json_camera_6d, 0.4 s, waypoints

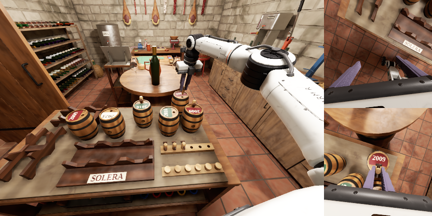R 134 -125 675, -4 64 77, 97 -14 18, 19. L -450 211 199, 0 78 63, 77 -40 49, 128. Base. Head -19 39. Camera 560, 0 -78 -63
{"right": {"position": [0.134, -0.125, 0.675], "rotation": [-0.222, -0.756, 0.616, 0.974, -0.143, 0.176], "gripper": 0.019}, "left": {"position": [-0.450, 0.211, 0.199], "rotation": [-0.632, -0.485, 0.604, 0.775, -0.395, 0.493], "gripper": 0.128}, "base": [0.000, 0.000, 0.000], "head": [-0.333, 0.678]}

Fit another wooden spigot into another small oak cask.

{"right": {"position": [0.135, -0.103, 0.693], "rotation": [-0.221, -0.756, 0.616, 0.974, -0.141, 0.176], "gripper": 0.000}, "left": {"position": [-0.450, 0.211, 0.199], "rotation": [-0.632, -0.485, 0.604, 0.775, -0.395, 0.494], "gripper": 0.128}, "base": [0.000, 0.000, 0.000], "head": [-0.333, 0.678]}
